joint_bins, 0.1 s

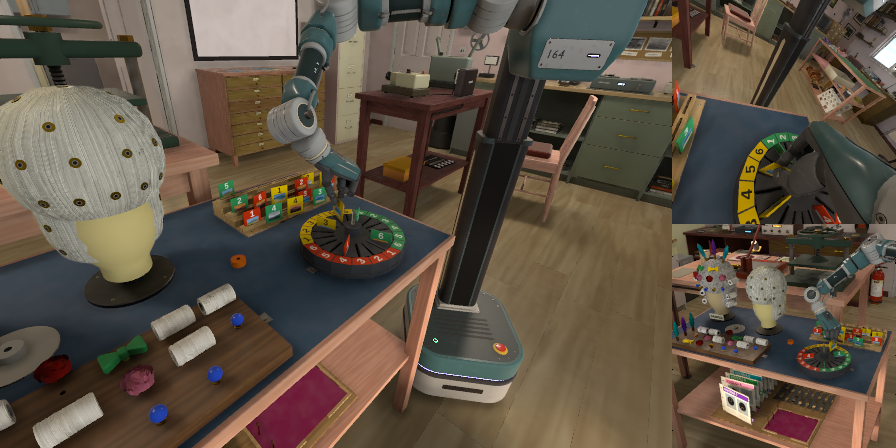R joints 41 86 -78 82 -57 81 51, 272 -463 92, -11 -1 -99, -40 92 3, 0, tips 16 37 124, 17 49 125, 7 45 63, -10 43 56, -22 41 51. Torso joints 742. Base. Camera 943 -396 414, -86 -9 -50, -13 99 4

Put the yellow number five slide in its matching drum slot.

127 127 128 127 128 127 127 0 128 128 128 128 128 128 128 128 128 128 128 128 128 128 128 128 128 128 128
